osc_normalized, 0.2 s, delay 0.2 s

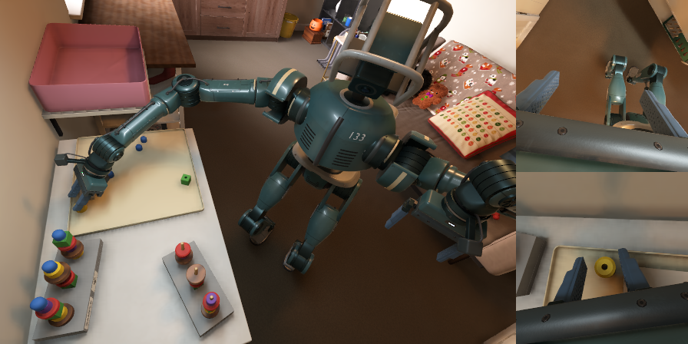R 662 -516 57, 61 -20 -77, -31 -95 0, 44. L 300 293 320, 0 0 -100, 0 -100 0, 110. Base. Camera 753 79 778, -60 -26 -76, -57 80 17

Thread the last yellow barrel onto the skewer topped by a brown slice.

[-0.001, 0.002, -0.046, 0.000, 0.000, 0.000, 0.20, 0.000, 0.000, 0.000, 0.000, 0.000, 0.000, -1.00, 0.000, 0.000, 0.000]
